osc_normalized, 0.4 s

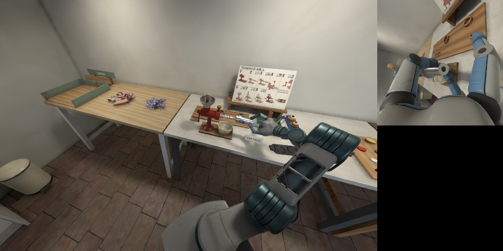R 447 -495 152, 95 8 -31, -31 29 -90, 23, tips 0 -20 156, 97 0 155, 0 22 156, -97 0 156. Base. Camera 17 130 673, 70 -29 -66, -39 -92 0

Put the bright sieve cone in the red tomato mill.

[0.161, 0.175, -0.001, 0.011, -0.015, 0.030, 0.89, 0.000, 0.002, 0.008, 0.000, 0.000, 0.000, 0.000, 0.000, 0.000, 0.000, 0.000, 0.000, 0.000, 0.000, 0.000]
